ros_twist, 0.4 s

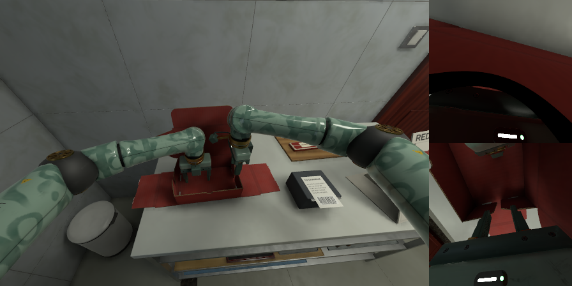R 523 -115 887, 0 0 -100, 100 6 0, 43. L 531 36 815, 0 0 -100, 6 -100 0, 79. Base. Head -4 41. Camera 173 -6 1316, 75 -6 -66, -8 -100 0

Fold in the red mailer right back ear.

right_twist: {linear: {x: 0.000, y: 0.002, z: -0.004}, angular: {x: 0.00, y: 0.00, z: 0.00}}
right_gripper: {position: 0.045}
left_twist: {linear: {x: 0.000, y: 0.000, z: 0.016}, angular: {x: 0.00, y: 0.00, z: 0.00}}
left_gripper: {position: 0.079}
cmd_vel: {linear: {x: 0.000, y: 0.000}, angular: {z: 0.000}}
head: {pan: 0.00, tilt: 0.00}
